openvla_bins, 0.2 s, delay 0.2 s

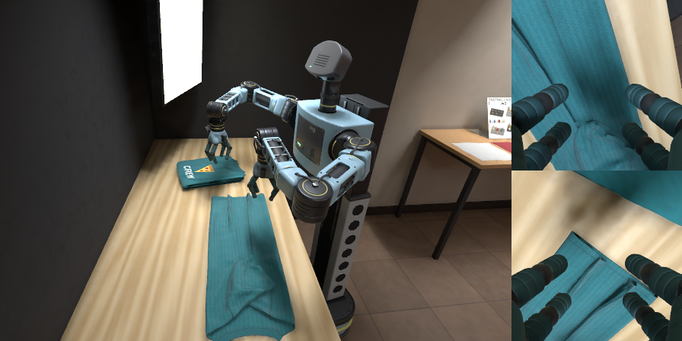R -168 -59 1285, -3 87 49, 70 -33 63, 45, tips 18 -31 131, 19 31 131, -19 31 132, -19 -31 131. L 31 85 1044, -3 88 48, 97 14 -20, 44, tips 19 30 131, 19 -30 131, -19 -30 131, -19 30 131. Base. Camera 778, 4 -88 -48

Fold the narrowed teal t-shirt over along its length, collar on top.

127 138 130 129 112 118 101 128 128 128 128 128 128 128 128 128 128 128 128 126 125 152 127 150 140 100 128 128 128 128 128 128 128 128 128 128 128 128 128 128 128
